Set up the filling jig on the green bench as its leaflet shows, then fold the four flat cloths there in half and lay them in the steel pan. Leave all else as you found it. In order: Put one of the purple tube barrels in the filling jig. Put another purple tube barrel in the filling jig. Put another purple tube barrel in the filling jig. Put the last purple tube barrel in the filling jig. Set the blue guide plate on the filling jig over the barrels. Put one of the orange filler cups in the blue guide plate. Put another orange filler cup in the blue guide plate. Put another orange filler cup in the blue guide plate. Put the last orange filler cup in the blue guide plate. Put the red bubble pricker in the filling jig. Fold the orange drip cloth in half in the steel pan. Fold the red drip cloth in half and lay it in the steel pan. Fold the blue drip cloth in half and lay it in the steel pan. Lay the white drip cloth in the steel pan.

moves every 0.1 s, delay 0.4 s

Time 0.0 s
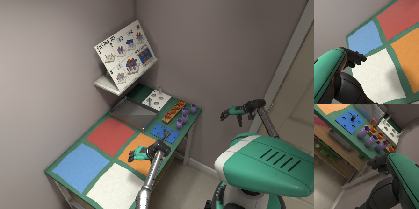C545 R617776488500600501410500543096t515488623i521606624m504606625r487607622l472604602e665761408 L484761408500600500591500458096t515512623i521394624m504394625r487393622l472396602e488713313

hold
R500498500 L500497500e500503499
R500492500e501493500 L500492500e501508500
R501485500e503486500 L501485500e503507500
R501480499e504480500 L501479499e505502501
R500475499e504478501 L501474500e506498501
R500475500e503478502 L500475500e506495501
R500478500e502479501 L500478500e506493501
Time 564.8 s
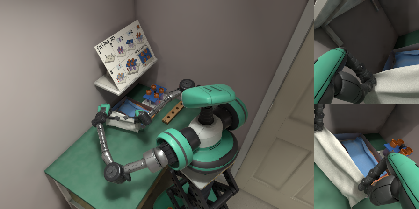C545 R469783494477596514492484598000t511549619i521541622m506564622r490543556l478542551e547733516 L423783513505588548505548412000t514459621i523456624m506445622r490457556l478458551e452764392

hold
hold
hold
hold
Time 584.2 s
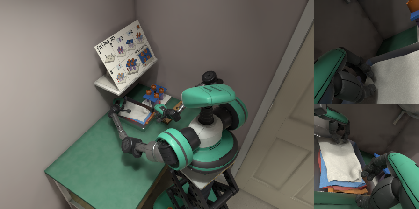C545 R498800527466589531451455575035t515522624i524571626m507572626r490540566l479540559e588737543 L438811558510586550495551414009t515465625i523442626m506440626r490460566l479461559e467773439

Lt500494500m500505500
Lt500493499i500504499m500506499
Lt500494498i499502499m500504498
Lt501488495i498505498m500507496r500500498l500500499
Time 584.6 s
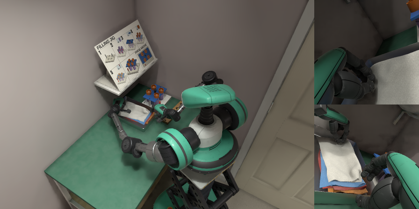C545 R498800527466589531451455575035t515522624i524571626m507572626r490540566l479540559e588737543 L438811558510586550495550414000t515460625i524448626m506446625r490460566l479461559e467773439

Lt501482494i497507498m499509495r500500497l501500497
Lt502480493i498506498m499510495
Lr500500497l501499497
Lr500500497l501500498
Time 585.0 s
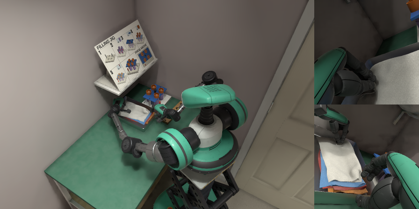C545 R498800527466589531451455575035t515522624i524571626m507572626r490540566l479540559e588737543 L438811558510586550495551414000t515460626i524451625m507448627r490460566l479461559e467773439

Ll500500498
Lr500500497l500500498
Ll500500498
L501499501r500499497l500499498
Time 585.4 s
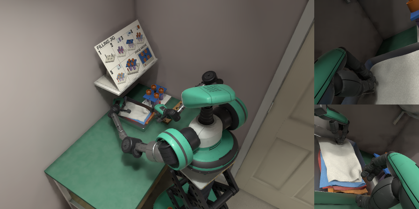C545 R498800527466589531451455575035t515522624i524571626m507572626r490540566l479540559e588737543 L438811558510586550495550414000t515459625i523452625m507448626r490460563l479461556e467773439

L501498502l500499498
L502497504r500499498
L503496506r500499498l500499499
L504496507l500499499
L505497507r500499499
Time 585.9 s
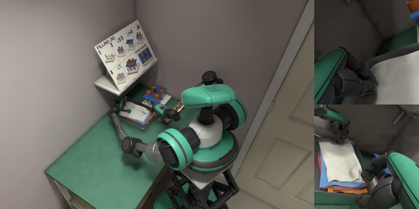C545 R498800527466589531451455575035t515522624i524571626m507572626r490540566l479540559e588737543 L438811558510586550495551414000t515459625i523452625m507448627r490460558l479460553e467773440

L505497508r499498499
L504497508
L503498507
L503499505
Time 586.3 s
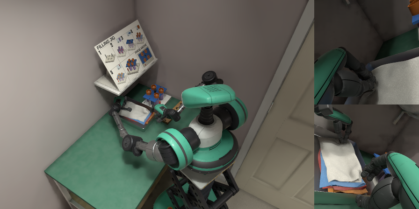C545 R498800527466589531451455575035t515522624i524571626m507572626r490540566l479540559e588737542 L440809561510586550495550414000t515459625i523452625m507448626r490459556l478459551e468772442

L502499503
hold
L500499500
hold
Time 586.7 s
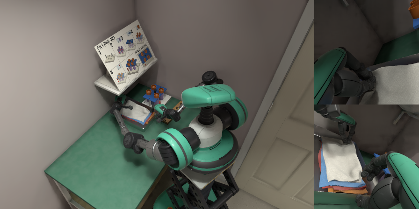C545 R498800527466589531451455575035t515522624i524571626m507572626r490540566l479540559e588737542 L441808564510586550495550414000t515459625i523452625m507448626r490457556l478458551e469770445

hold
L500498500
L501495500
L502492500
L502490499
L501489499
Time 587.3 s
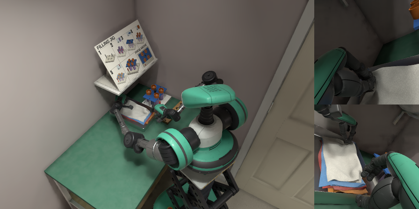C545 R498800527466589531451455575035t515522624i524571626m507572626r490540566l479540559e588737542 L442808565510586550495551414000t515459625i523452625m507448627r490457556l478458551e470770446

L502489499
L502489500
L501490499
L501491499501500500500
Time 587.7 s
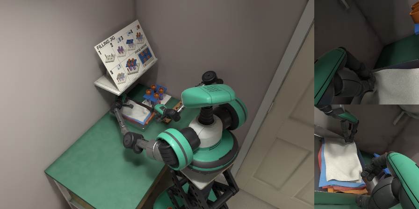C545 R498800527466589531451455575035t515522624i524571626m507572626r490540566l479540559e588737543 L442805565510586550495551414000t515459625i523452625m507448627r490457556l478458551e469770445

L501494500
L501497500
L501498500
hold
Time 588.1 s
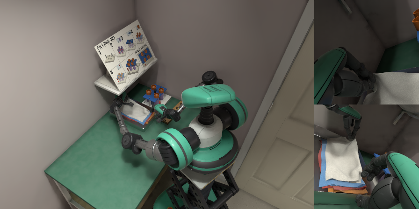C545 R498800527466589531451455575035t515522624i524571626m507572626r490540566l479540559e588737542 L443801565510586550495551414000t515459625i523453625m507448627r490457556l478458551e467769443

hold
L500501501
L501502502
L502503503
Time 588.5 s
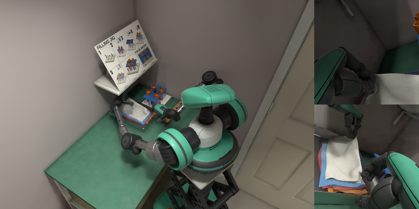C545 R498800527466589531451455575035t515522624i524571626m507572626r490540566l479540559e588737543 L443799565510586551495551414000t515459625i523453625m507448627r490457556l478458551e467769443

L503503504499500500500
L503504505
L503506506499500501500
L503506506
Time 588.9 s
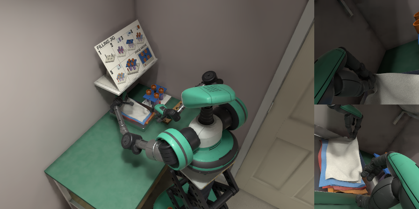C545 R498800527466589531451455575035t515522624i524571626m507572626r490540566l479540559e588737543 L443800565510586551495551414000t515459625i523453625m507448627r490457556l478458551e467769443

L502506505499500500500
L502506504498500500500
L502507504
L502508504498500501500
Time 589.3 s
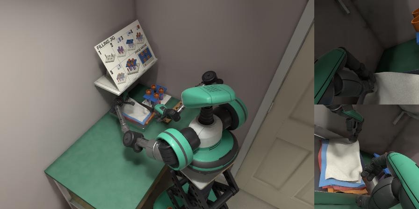C545 R498800527466589531451455575035t515522624i524571626m507572626r490540566l479540559e588737542 L444802568510586549495550414000t515459625i523453625m507448627r490457556l478458551e469768446

L502507504498500500500
L502506504498500500500
L502506503
L501504502499500501500
